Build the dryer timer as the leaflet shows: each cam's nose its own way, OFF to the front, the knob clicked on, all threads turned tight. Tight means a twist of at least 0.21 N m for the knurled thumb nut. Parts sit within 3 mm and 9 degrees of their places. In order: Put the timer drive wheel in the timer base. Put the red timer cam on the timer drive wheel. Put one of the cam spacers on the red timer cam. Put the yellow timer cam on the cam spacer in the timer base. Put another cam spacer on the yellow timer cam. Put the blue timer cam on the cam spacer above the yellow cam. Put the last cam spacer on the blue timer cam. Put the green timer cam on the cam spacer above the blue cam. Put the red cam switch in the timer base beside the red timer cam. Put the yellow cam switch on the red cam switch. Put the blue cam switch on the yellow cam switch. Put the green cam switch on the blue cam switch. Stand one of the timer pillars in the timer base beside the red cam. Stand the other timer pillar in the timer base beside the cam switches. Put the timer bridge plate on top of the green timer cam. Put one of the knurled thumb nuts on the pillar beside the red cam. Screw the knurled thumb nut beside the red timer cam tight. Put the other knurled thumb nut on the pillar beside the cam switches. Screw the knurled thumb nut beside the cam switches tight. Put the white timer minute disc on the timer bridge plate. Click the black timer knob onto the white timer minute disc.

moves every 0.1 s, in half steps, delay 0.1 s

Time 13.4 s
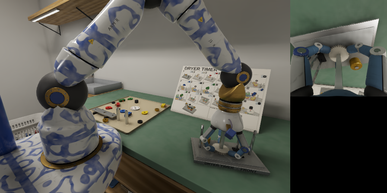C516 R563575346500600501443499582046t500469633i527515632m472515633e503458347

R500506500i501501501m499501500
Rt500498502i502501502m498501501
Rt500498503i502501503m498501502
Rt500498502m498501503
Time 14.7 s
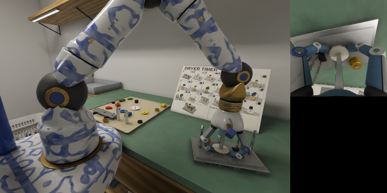C516 R564575346500600501443499582052t500466635i529516636m469517636e503458347

R498490500
R500474500m498501501
R500444500i500500499m500500499
R498418502i498499499m501499499
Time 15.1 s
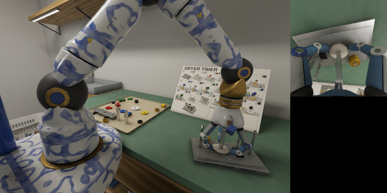C516 R563571346500600501443499582056t500466636i533518638m468518637e501456347

R490402508500498500500t500499500e448466501
R478400518500494502500t500501498i496499497m503499497e442464503
R457422537500488502500t500502499i497499499m503499499
R437454553500482500500t500502500i496498499m504498499
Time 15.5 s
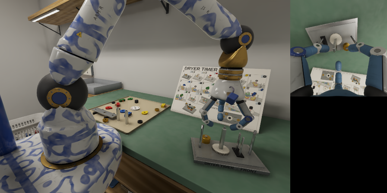C516 R560550349500600501440499580052t500466635i530517635m470517635e490449346

R421484567498478500500t500502498i498499498m503499498
R413504576498476502500t500500501i498499499m502499499
R411514578500476502500t500498500i500500498m500500498
R411514576500476502500t500499500i501500500m499500500
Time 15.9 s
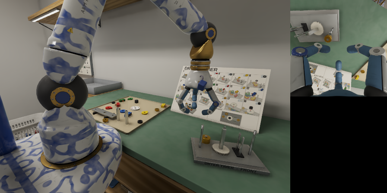C516 R540548366501600500426500567047t500467635i527516634m473516634e473441346

R411514576500476502500t500502499i498499499m502499499
R411514578500474502500t500501499i500500499m501499499
R409514578502474502500t500502499i498499499m503498498
R409514576502476502500i501500500m499501500
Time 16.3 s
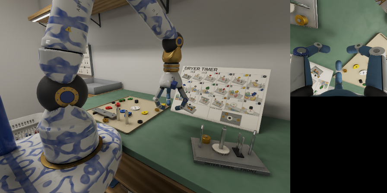C516 R520551383500600500414500552045t500468634i526515633m474515632e465439347

R411514576500476502500t500501499
R413514578500476502500t500500499
R411514578502476502500
R409514576502476502500
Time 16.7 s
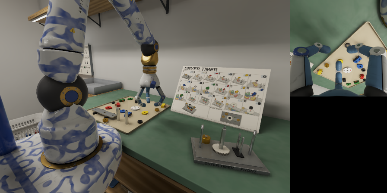C516 R502554398500600500407500537046t500469633i527515633m473516633e462439349

R411516576500476502500
R411516578500474502500
R411514578502476502500
R411514576502476500500
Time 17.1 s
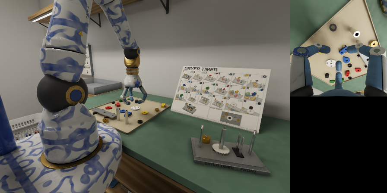C516 R480558416500600499401500517046t500469632i527515633m473516633e460441358

R409514578502474502500
R411514578502476502500
R411514578500476502500
R411514578500476502500
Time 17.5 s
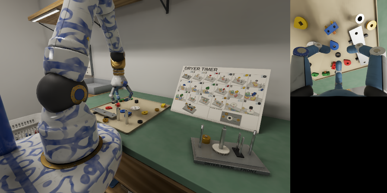C516 R463560431500600499400500500046t500469632i527515633m473516633e459444367

R417518571502478500500
R427524563502480500500
R451534545502486502500
R474542524502492502500
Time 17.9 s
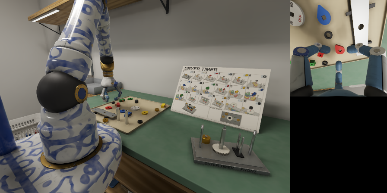C516 R445565446500600499401500484046t500469632i527515633m473516633e456451381

R490534510
R498522504e492508510
R502510500
R500504498
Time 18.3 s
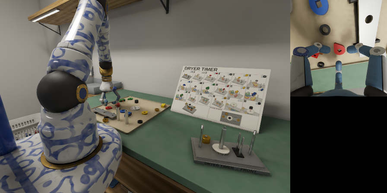C516 R443572448500600499402499481046t500469632i527515633m473516633e455456387

hold
R500500500
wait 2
R500508502500496500500i498499499m501499499
R500516504500492500500t500502500i495498498m504497498
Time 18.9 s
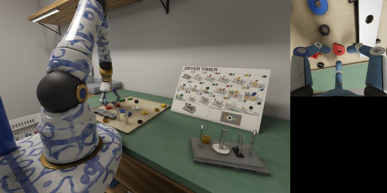C516 R443572448499600500402499481046t500469632i527515633m473516633e455456387

R500526504500492500500t500499501i499500500m501499500
R498530504500492500500t500501499i497499499m503498499
R498526502t500499500i501501501m499501501
R500520500i499499500m501499500
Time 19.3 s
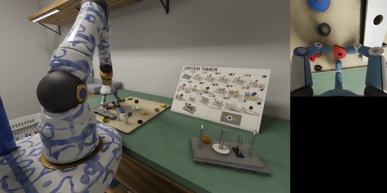C516 R443578449499600499403499475042t500470632i524514632m476514632e455459392

R500512498t500502500i497498499m504498499
Rt500502500i496497499
R500506498500500500500
Rt500503500i495497499m504498499
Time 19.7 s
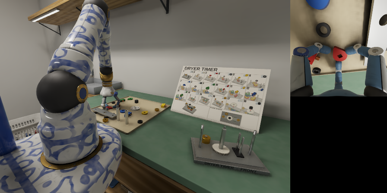C516 R443580449500600500403500475039t500470631i523513631m477513631e455460392

hold
R500506500
hold
hold
R500492498
